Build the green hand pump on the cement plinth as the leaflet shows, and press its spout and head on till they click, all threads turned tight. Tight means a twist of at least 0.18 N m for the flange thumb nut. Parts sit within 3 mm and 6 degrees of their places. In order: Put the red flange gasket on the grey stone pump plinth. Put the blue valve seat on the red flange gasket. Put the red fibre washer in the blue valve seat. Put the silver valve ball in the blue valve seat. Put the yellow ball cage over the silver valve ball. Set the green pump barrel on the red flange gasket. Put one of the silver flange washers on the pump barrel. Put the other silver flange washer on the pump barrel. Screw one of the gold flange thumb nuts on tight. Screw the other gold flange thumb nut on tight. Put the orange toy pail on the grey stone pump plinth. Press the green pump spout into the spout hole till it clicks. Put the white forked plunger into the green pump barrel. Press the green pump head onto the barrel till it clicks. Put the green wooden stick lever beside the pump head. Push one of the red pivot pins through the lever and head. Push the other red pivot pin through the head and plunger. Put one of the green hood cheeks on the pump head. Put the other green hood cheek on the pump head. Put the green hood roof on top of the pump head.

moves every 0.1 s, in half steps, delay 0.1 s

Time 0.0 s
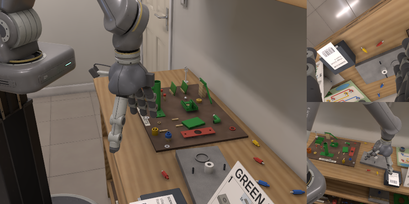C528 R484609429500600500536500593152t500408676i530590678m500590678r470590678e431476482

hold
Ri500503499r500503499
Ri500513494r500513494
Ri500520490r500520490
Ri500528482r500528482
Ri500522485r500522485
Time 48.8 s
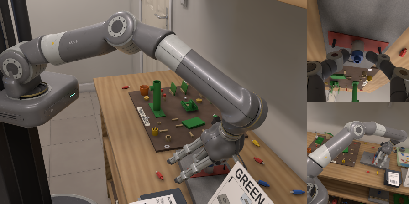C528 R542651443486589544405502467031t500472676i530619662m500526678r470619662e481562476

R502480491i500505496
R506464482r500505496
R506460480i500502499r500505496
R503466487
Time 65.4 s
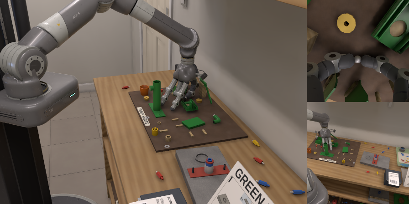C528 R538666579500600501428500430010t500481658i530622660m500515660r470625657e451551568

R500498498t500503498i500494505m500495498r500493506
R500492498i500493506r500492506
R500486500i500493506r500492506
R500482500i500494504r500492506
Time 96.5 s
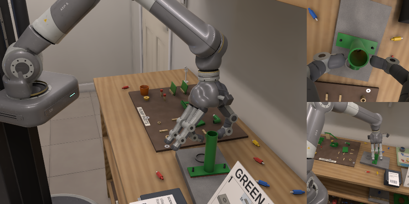C528 R541630448506597478406498466042t500466658i530625657m500531660r470621660e461524516

R470482541505494503500t500513500m500488500
R457504556509490504500t500513500m500488500
R450528570513488503500t500503499i500499501m500495498r500500499
R444552574513488505500i500500499m500498500r500501498
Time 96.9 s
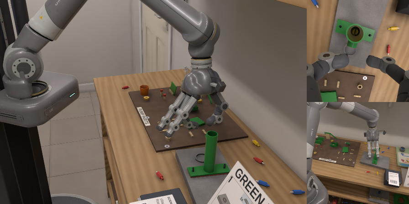C528 R533627458506598483408498460022t500476658i530625657m500521660r470623658e453518518

R440570574513488505500t500500499m500498500
R442578572513488503500t500502500i500500499
R447578567509492502500t500504500
R454572559504496501500t500503499i500504497m500495498r500505496
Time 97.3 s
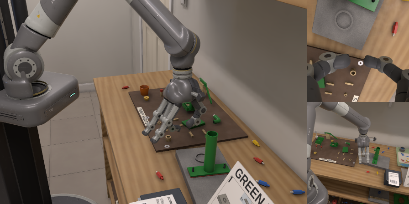C528 R520643475504600493412500452020t500476658i530620661m500519660r470619662e449515520

R462562551502498502500t500508496i500501499m500486493r500501499
R468554540t500501499i500505496m500497499r500505496
R479544525t500506498i500499500m500493497r500501499
R487534515t500499502i500503497m500508504r500505496
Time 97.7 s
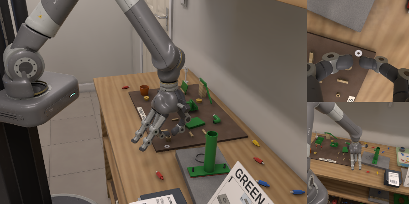C528 R512657485503600494413500451008t500481656i530622659m500511656r470620661e450517523

R493518508t500499502r500505496
R498506502
Rr500502498
Rr500502498
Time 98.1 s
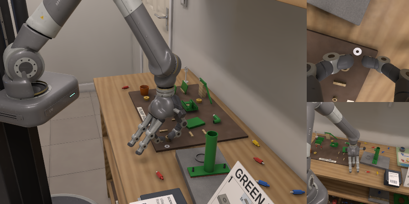C528 R511660486503600494413500451015t500480658i530624657m500518660r470623659e451518524

R500502500
R502514498
R501528496
R501530496
R502522500t500505500m500496500r500502498
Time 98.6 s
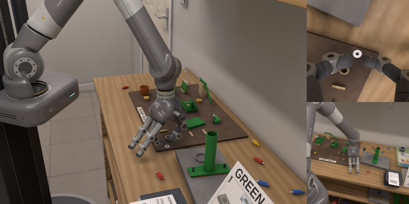C528 R512664486503600494413500451015t500480658i530624657m500518660r470623659e455521523

R500512500
Rt500505500m500495500
Rt500504500m500496500
Rt500500499i500499501m500498499r500502498
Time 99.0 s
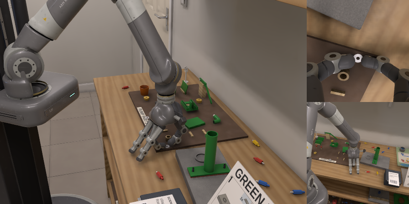C528 R512666486503600494413500451009t500483658i530624657m500516660r470622660e456521523

Rt500501498i500494505m500496497r500498501
Ri500493506r500495504
R500494500t500503499i500492506m500495498r500494505
R500486500i500492506r500496503
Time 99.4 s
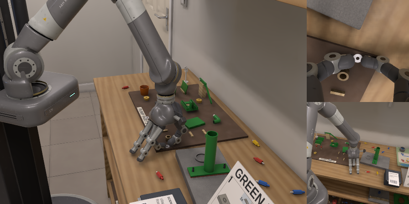C528 R512666486503600494413500451010t500482657i530619662m500515659r470615665e455521523

R500482500i500492506r500498502
R498482498i500492505r500498501
R500488500i500492505r500498501
Ri500492505
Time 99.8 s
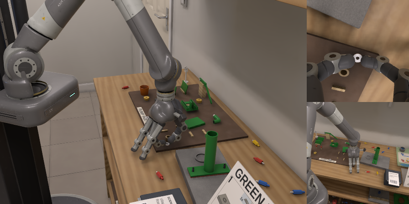C528 R511663486503600494413500451009t500483658i530609668m500515660r470611668e453519523

Ri500493504
Ri500494504r500504497
R498498498500498500500
R495488495500488500500
